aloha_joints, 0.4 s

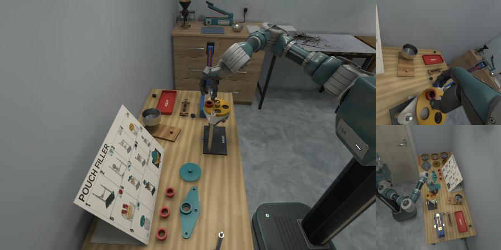R joints 111 53 -100 110 -112 108 -72, 528 -265 275, -2 -3 -100, 52 -86 2, 37, tips 15 21 125, 24 73 125, 7 73 125, -10 41 66, -22 40 59. Torso joints 632. Base. Camera 639 461 734, -2 -76 -65, -100 3 0
[1.932, 0.931, -1.752, 1.919, -1.948, 1.882, -1.261, 0.39, 0.015, 0.021, 0.125, 0.024, 0.073, 0.125, 0.007, 0.073, 0.125, -0.010, 0.041, 0.066, -0.022, 0.040, 0.059, 0.632, 0.000, 0.000, 0.000]

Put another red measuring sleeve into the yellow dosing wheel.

[1.812, 0.681, -1.761, 1.766, -1.986, 1.796, -1.183, 0.39, 0.015, 0.020, 0.125, 0.024, 0.072, 0.125, 0.007, 0.073, 0.125, -0.010, 0.040, 0.065, -0.022, 0.039, 0.059, 0.631, 0.000, 0.000, 0.000]
